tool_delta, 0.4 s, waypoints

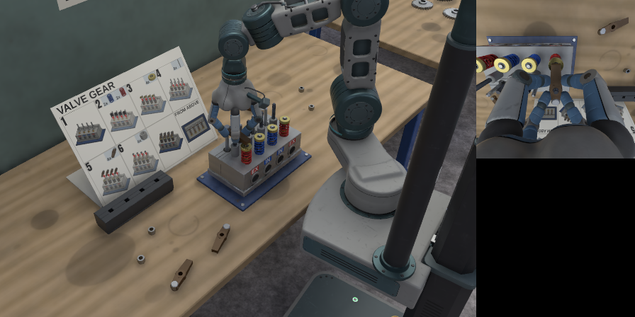R -14 815 1021, 0 100 0, -100 0 -3, 29, tips 0 -24 157, 25 0 157, 0 24 157, -23 0 158. Base. Camera 996, -1 67 75, 100 1 0

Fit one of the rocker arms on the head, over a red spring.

R500500507500500500485t500505498i491499496m500491496r509499497 B500500500
